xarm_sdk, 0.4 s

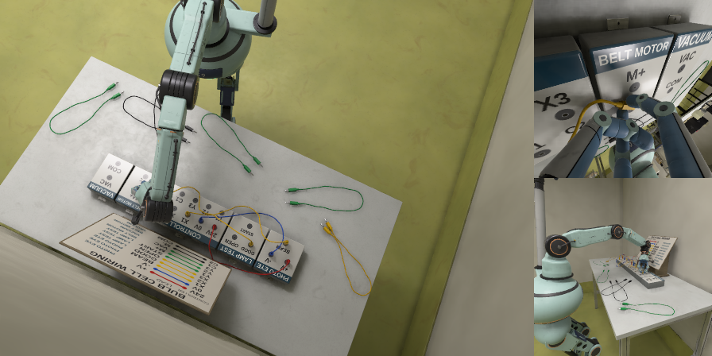R 552 -123 61, -46 -33 -82, -66 -49 57, 20, tips 0 28 102, 13 6 147, -10 5 146. Base. Camera 946 158 1531, -31 8 -95, -9 99 11
arm.set_servo_cartesian([552.2, -122.7, 61.4, 145.4, 0.4, -53.9])
arm.set_gripper_position(121)
arm.move_thumb(0.0, 28.2, 102.4)
arm.move_index(13.4, 6.4, 146.7)
arm.move_middle(-10.1, 4.8, 145.9)
base.move(0.0, 0.0, 0.0)

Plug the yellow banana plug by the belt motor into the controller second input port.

arm.set_servo_cartesian([554.2, -122.4, 90.8, 145.5, 0.4, -53.9])
arm.set_gripper_position(14)
arm.move_thumb(0.0, 28.1, 99.5)
arm.move_index(3.4, 2.4, 142.7)
arm.move_middle(-0.1, 0.5, 140.2)
base.move(0.0, 0.2, 0.0)
